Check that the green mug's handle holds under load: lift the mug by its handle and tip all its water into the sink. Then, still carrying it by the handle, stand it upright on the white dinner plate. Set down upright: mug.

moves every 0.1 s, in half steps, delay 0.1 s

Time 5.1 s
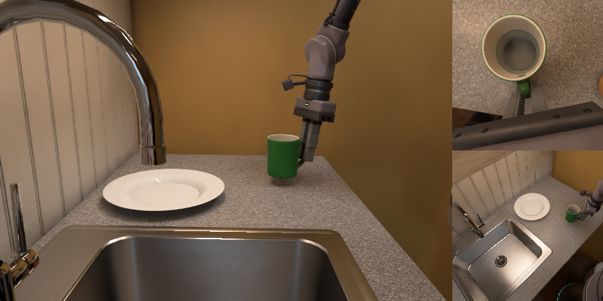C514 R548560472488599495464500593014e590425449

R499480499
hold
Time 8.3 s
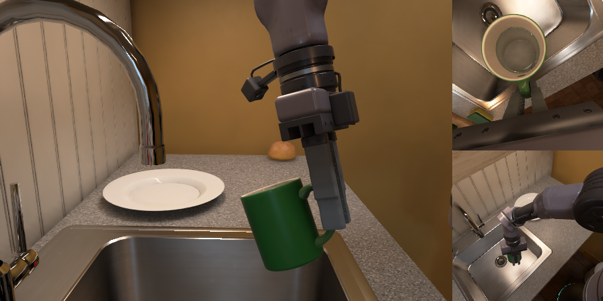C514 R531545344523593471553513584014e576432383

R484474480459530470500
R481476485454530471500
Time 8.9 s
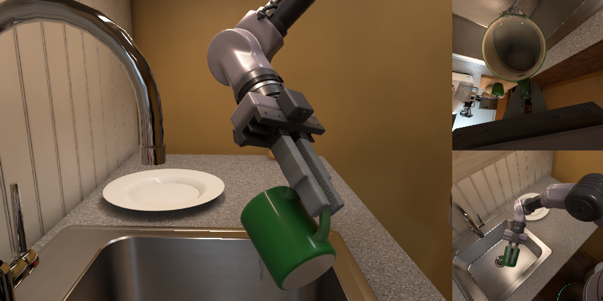C514 R525538339533550420583525550014e563452400

R479486525448522480500
R479488533447518481500
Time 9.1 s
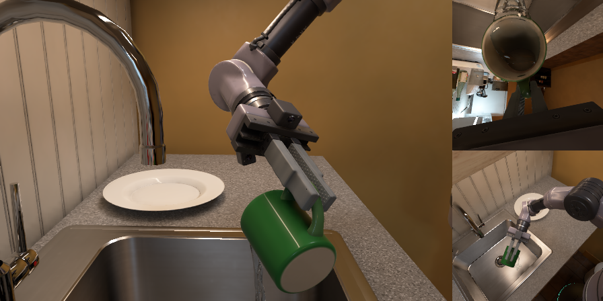C514 R524537340530536411588526540014e562456402

R482488539445514482500
R484488542448510485500
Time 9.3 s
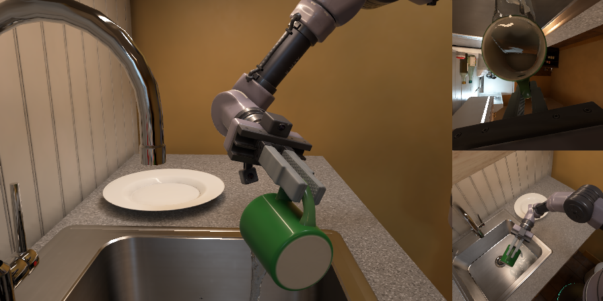C514 R521536345526509404592527527014e559472410

R487490539457506488500
R490492531468504492500
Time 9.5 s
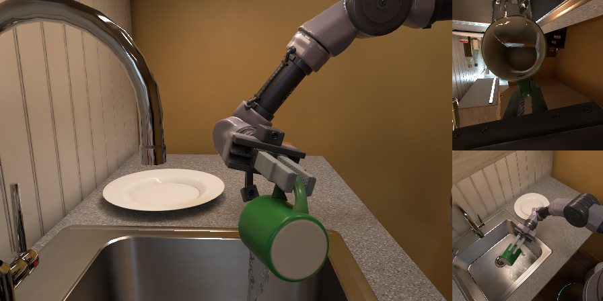C514 R520535349524495403594527522014e559478411

R494494520479502495500
hold
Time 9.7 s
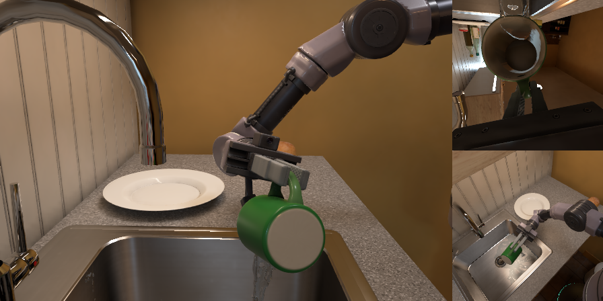C514 R519534352523485404595526518014e560487413

R501500501
hold
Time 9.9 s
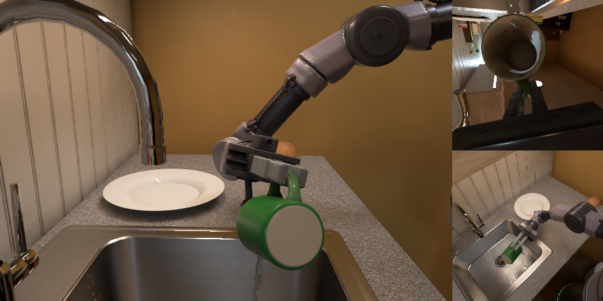C514 R519534352523483404595526518014e561490413

R500500500499500499500
hold
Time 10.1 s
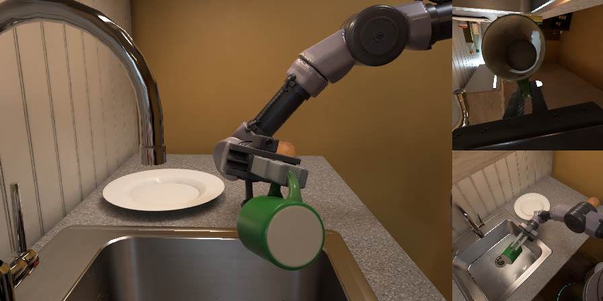C514 R519534352523483404595526518014e561490414

hold
hold
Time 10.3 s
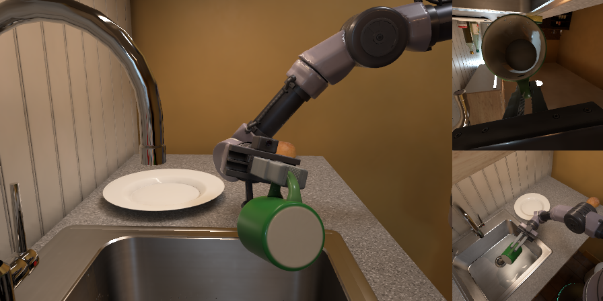C514 R519534352523482404595525518014e561491413

hold
hold
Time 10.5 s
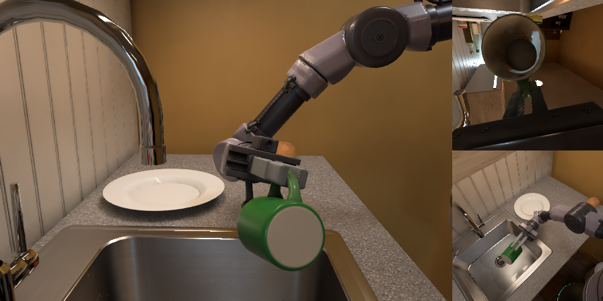C514 R519534352522482404595525518014e561491413

hold
hold
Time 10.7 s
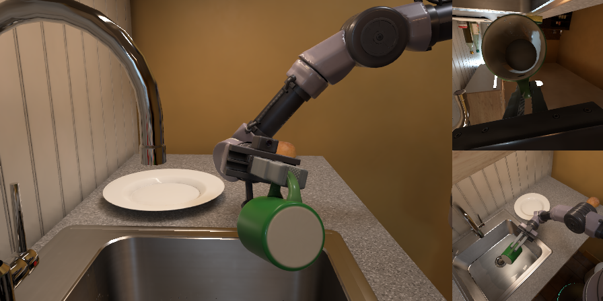C514 R519534352522482404595525518014e561491413

hold
hold
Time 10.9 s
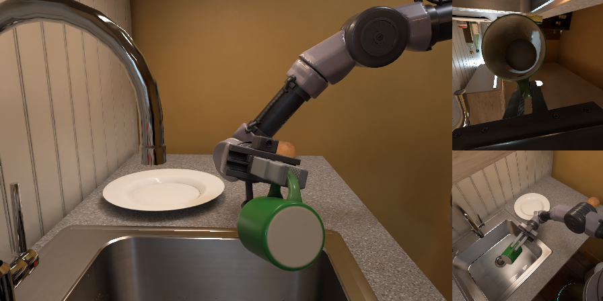C514 R519534352522482404595525518014e561491413

hold
R503502489510500502500
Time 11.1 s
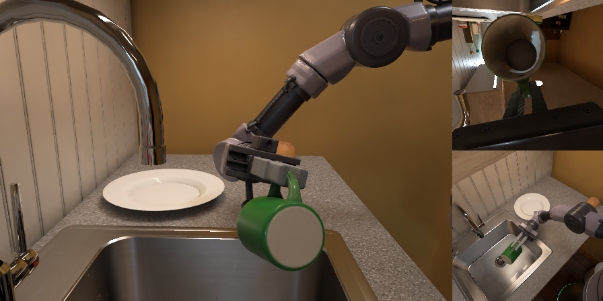C514 R519534352522482404595525518014e561491413

R508504476522500506500
R513506464538498511500
